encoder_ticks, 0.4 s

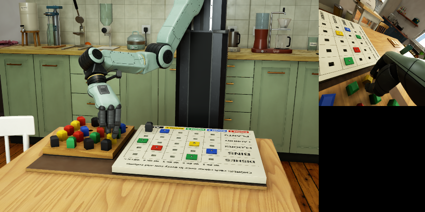R joints 29 33 66 36 -86 -70, 679 -192 77, 1 1 -100, 74 67 1, 18, tips 19 30 148, 20 83 150, 8 52 89, -13 49 80. Torso joints 648. Camera 1775 248 463, -94 -23 -25, -24 97 1
2381,2419,2799,2453,1075,1253,18,19,30,148,20,83,150,8,52,89,-13,49,80,648

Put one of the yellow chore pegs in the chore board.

2381,2417,2767,2455,1104,1233,18,20,31,148,19,83,150,7,52,89,-14,49,79,648
